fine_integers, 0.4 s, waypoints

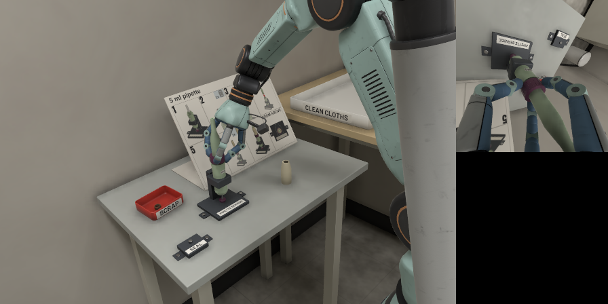R 492 -41 915, 19 46 -87, 34 80 49, 35, tips 0 -26 146, 24 13 147, -20 12 146. Base. Camera -106 541 1351, 62 -64 -46, -75 -65 -10
49202,-4070,91477,5843,28842,7636,3463,0,-2577,14578,2369,1277,14682,-1996,1195,14622,0,0,0

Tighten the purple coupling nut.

48754,-3714,91467,15659,23007,6126,2073,0,-1314,14163,384,371,13782,-594,456,13919,-56,-5,3
